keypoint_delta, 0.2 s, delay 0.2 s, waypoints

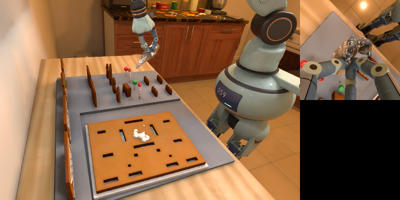R 24 271 824, 33 93 13, 57 -9 -82, 2, tips 0 -14 146, 7 2 146, -5 4 147. Base. Camera 447, 5 55 83, 100 -10 0

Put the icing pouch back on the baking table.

R447528591488503494484505502t500505497i492498496m508494495 B499500500
